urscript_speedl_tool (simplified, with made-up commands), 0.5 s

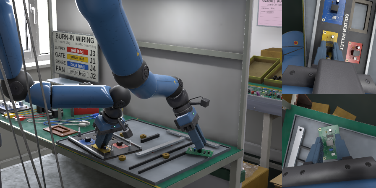R 211 524 1412, 46 88 -10, -31 5 -95, 31. L -137 531 1435, -31 85 42, 81 0 58, 17. Base. Camera 572, 0 24 97, 100 0 0

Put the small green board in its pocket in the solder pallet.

right: speedl(in_tool([-0.011, 0.001, 0.021, 0.00, 0.00, 0.00]), a=5)
right: rq_move(171)
left: speedl(in_tool([-0.010, -0.001, 0.015, 0.00, 0.00, 0.00]), a=5)
left: rq_move(220)
set_base([0.000, 0.000, 0.000])
